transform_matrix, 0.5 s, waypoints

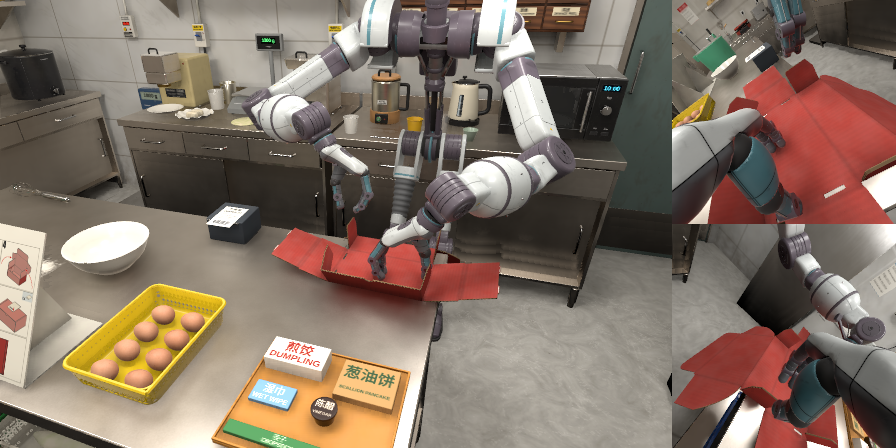R 614 -127 926, 23 0 -97, -1 100 0, 31, tips 22 32 153, 30 84 155, 6 84 154. L 754 61 827, 1 10 -100, -1 100 10, 87, tips 21 -5 153, 30 -112 155, 5 -112 154. Base. Camera 1638 206 1464, -82 -30 -49, -33 94 -2
right matrix: -0.974 -0.007 0.225 0.614 -0.007 1.000 0.002 -0.127 -0.225 0.000 -0.974 0.926; gripper: 0.031; thumb: 0.022 0.032 0.153; index: 0.030 0.084 0.155; middle: 0.006 0.084 0.154
left matrix: -1.000 -0.008 0.009 0.754 -0.007 0.995 0.099 0.061 -0.009 0.099 -0.995 0.827; gripper: 0.087; thumb: 0.021 -0.005 0.153; index: 0.030 -0.112 0.155; middle: 0.005 -0.112 0.154
base: 0.000 0.000 0.000

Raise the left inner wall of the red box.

right matrix: -0.975 -0.007 0.223 0.615 -0.006 1.000 0.003 -0.128 -0.223 0.001 -0.975 0.924; index: 0.029 0.084 0.155; middle: 0.006 0.084 0.155
left matrix: -1.000 -0.004 -0.001 0.752 -0.004 0.994 0.105 0.062 0.001 0.105 -0.994 0.814; index: 0.031 -0.111 0.155; middle: 0.006 -0.113 0.154
